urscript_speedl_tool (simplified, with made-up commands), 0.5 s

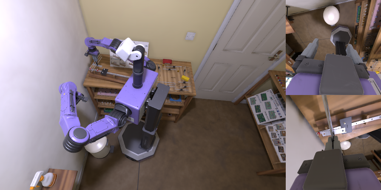R -408 1025 1084, 2 100 0, 96 -2 -29, 7. L -395 911 495, 0 100 0, 41 0 91, 94. Base. Camera 1233, 5 83 55, 100 -6 0

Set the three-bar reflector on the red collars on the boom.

right: speedl(in_tool([-0.014, -0.041, 0.036, 0.00, 0.00, -0.07]), a=5)
right: rq_move(255)
left: speedl(in_tool([0.000, 0.000, 0.000, 0.00, 0.00, 0.00]), a=5)
left: rq_move(0)
set_base([0.000, 0.000, 0.000])
